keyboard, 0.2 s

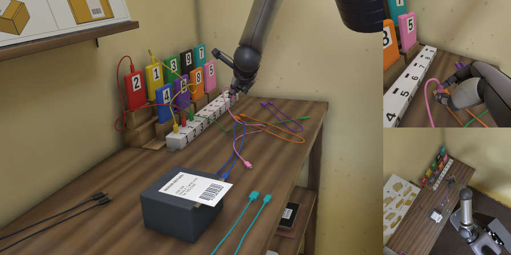R 101 320 1033, -45 82 35, 62 1 78, 3, tips 12 29 104, 13 51 105, 6 38 53, -8 36 47. Base. Camera 419, -3 38 93, 100 8 0

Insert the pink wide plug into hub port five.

> a29 f7 w11 i3 q4 j5 x3
